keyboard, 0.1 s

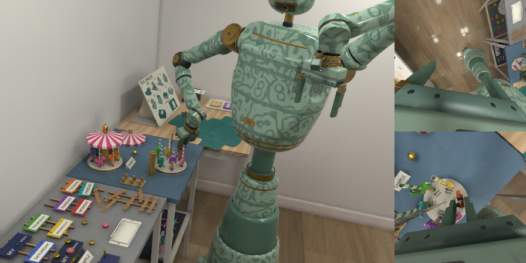R 14 851 1651, -25 93 28, 74 0 67, 20. L 377 356 1021, 0 100 0, -65 0 76, 110. Base. Camera 948, 4 42 91, 99 -11 0

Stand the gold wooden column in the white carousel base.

R> r20
